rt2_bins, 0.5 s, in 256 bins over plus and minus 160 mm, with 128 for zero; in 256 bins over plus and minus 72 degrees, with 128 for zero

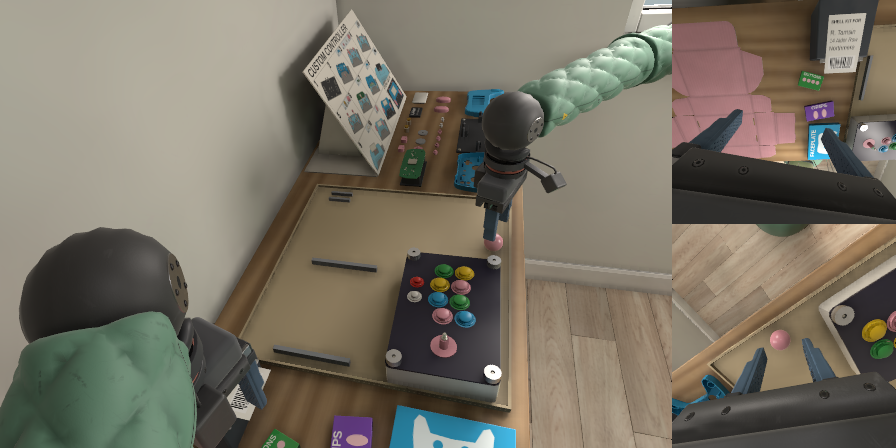R 653 -197 874, 0 0 -100, 8 100 0, 50. L 741 393 1043, 0 0 -100, 0 -100 0, 110. Base. Camera 514 460 1447, 46 -61 -65, -84 -52 -11

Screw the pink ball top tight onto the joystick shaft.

0 128 123 120 128 128 129 139 128 128 128 128 128 128 0 128 128 128
